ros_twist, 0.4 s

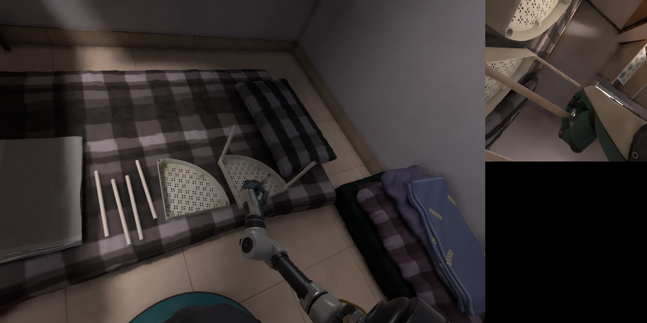R 430 -468 345, 33 -94 -6, 94 33 4, 1, tips 17 35 105, 19 57 107, 7 44 63, -10 41 58, -20 38 54. Base. Head -36 35. Camera 298 -55 1022, 29 -49 -82, -51 -81 29

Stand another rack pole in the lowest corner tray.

twist: {linear: {x: -0.006, y: 0.015, z: -0.002}, angular: {x: -0.07, y: -0.03, z: 0.00}}
gripper: {position: 0.000}
thumb: {thumb_x: 0.000, thumb_y: 0.000, thumb_z: 0.000}
index: {index_x: 0.000, index_y: 0.000, index_z: 0.000}
middle: {middle_x: 0.000, middle_y: 0.000, middle_z: 0.000}
ring: {ring_x: 0.000, ring_y: 0.000, ring_z: 0.000}
little: {little_x: 0.000, little_y: 0.000, little_z: 0.000}
cmd_vel: {linear: {x: 0.000, y: 0.000}, angular: {z: 0.000}}
head: {pan: 0.00, tilt: 0.00}
